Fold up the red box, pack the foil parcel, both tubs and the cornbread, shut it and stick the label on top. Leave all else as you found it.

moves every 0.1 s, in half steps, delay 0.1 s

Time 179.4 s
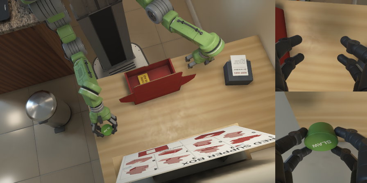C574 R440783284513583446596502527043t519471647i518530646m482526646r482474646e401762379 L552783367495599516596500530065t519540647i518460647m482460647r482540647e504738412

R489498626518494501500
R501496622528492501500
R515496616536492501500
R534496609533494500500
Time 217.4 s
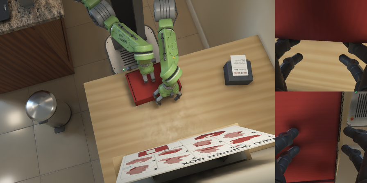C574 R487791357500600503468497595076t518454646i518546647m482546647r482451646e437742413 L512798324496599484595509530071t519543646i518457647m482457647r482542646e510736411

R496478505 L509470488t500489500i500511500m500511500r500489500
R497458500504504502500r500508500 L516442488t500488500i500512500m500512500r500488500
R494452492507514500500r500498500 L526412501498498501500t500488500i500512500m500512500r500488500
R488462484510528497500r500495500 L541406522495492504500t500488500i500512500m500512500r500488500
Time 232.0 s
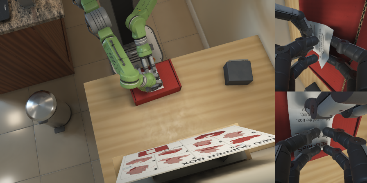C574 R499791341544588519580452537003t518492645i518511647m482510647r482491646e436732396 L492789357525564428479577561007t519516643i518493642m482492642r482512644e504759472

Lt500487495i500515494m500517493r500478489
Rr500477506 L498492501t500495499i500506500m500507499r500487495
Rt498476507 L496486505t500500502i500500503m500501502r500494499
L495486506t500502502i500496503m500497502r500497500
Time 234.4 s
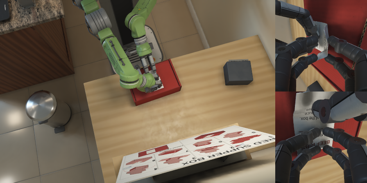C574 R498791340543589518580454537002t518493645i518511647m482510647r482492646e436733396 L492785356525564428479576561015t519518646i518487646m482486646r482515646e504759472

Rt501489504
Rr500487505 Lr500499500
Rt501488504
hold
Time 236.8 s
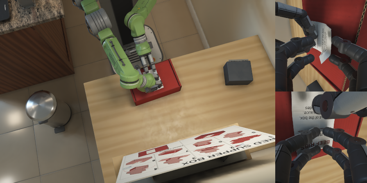C574 R498791340543589519580453537003t519492646i518511647m482510647r482491646e436733397 L491786358526564428480577561027t518524646i518481644m482481644r482521644e505759473

L496498515t500505501i500491503m500491503r500507502
L499500508t500509501i500488502m500488502r500510502
R498530511504498502500r500483505 L499500506
hold
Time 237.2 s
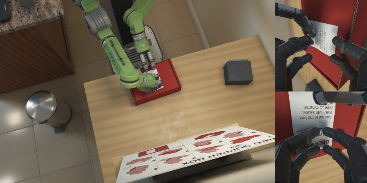C574 R499790340543588518580453537004t519491646i518511647m482510647r482490647e436733397 L490785361525564428479577561038t518528646i518474646m482474646r482527646e505759475

L501502502
Rt500487505
hold
L500500500498500501500
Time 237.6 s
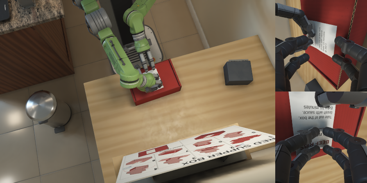C574 R499790340543588518580453538004t519491646i518511647m482510647r482490647e436733397 L490785361525564428479577561044t518530646i518470646m482470647r482529646e506759475

hold
R498524511 L500498513
R498512511 L498490537
R497500512t499487504 L515480556
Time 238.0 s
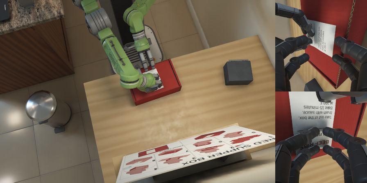C574 R499790340543588519580453538004t519490647i518511647m482510647r482489647e436733396 L490784363525564427479577561044t518530646i518470646m482470647r482529646e506759476

R495492516t499489503 L546474561
R491488524t500492502r500487503 L576470555
R485492536t500497501r500492502 L594470545
R482496543t500506499r500497501 L603472538
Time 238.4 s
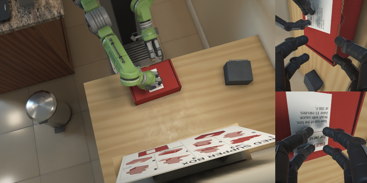C574 R498788343542589519580454537015t518479650i518511647m482510647r482478651e436732399 L501779375524564427479577561044t518530646i518470646m482470647r482529646e511756489

R484498545t500510497r500502500 L607476532
R488504534t500509497r500505499 L607478530
R493516518r500510497 L609478528
R496524505r500511496 L586482521
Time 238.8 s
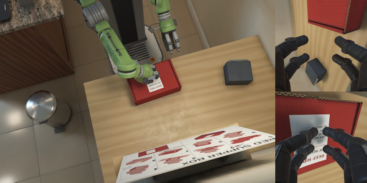C574 R495788351542589520580454537006t518489647i518511647m482510647r482480650e432734406 L523774381524564427479577561044t518530646i518470646m482470647r482529646e506752501

R498528501r500508497 L544492512
R498524501r500504499
Rr500501500
Rr500497501 Le508564477
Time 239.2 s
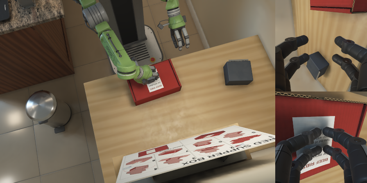C574 R495791351542589519580454537000t518494645i518511647m482510647r482494645e432736406 L531772384525564427479577560044t518530646i518470646m482470647r482529646e499751502

Rt500494503
R504512505r500494503
Rt501492504r500493503
L502500499
Rt501491504r500492504 L500502497
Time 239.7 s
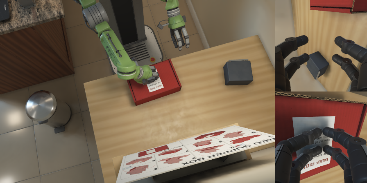C574 R495791351542589519580454537001t518494645i518511647m482510647r482494645e432736406 L531772384525564427479577560044t518530646i518470646m482470647r482529646e499752502

Rt501490504r500492504 Le506564475
Rr500491504
Rt500490504 Le505564476
Rt500489504r500490504 Le505564476
L502500499
Rt500488504r500489504
R501512504t500486504i500502500m500502500r500487503
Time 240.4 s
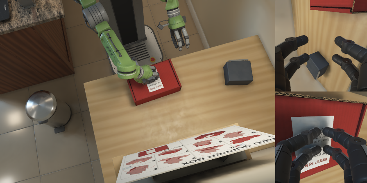C574 R495791351542589519580453537002t519492646i518511647m482510647r482492646e432736406 L531772383525564427479577560044t518530646i518470646m482470647r482529646e499752501

R500486503t500479503i500507499m500507499r500480502
R494460502t500472502i500512500m500512500r500473502
R474444492t500475500i500511500m500511500r500476500
R450442483t500496499r500496499e482482493
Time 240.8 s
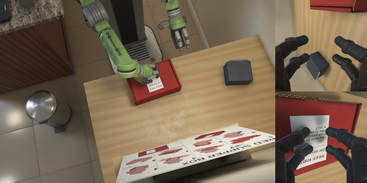C574 R495786351542589520580454537032t518470648i518518647m482518646r482472648e432734406 L532773383525564427479577561044t518530646i518470646m482470647r482529646e499752501

R417450472t500509499r500507499e473488488
R392460463t500513499r500511499e464494482
R382466456e462488476
R378470454e461482472
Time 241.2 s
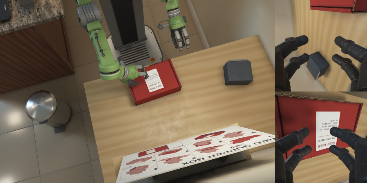C574 R477776344542588520580453537032t518475647i518523647m482523647r482475647e426731405 L532772383525564427479577560044t518530646i518470646m482470647r482529646e499752501

R380468453
R387472460e463478468
R428480477e476488478
R472492493e492498489
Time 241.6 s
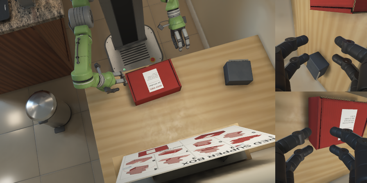C574 R453770335542588520580453537030t518477647i518523647m482523647r482477647e418727398 L532773383525564427479577561044t518530646i518470646m482470647r482529646e499752501

hold
hold
hold
hold
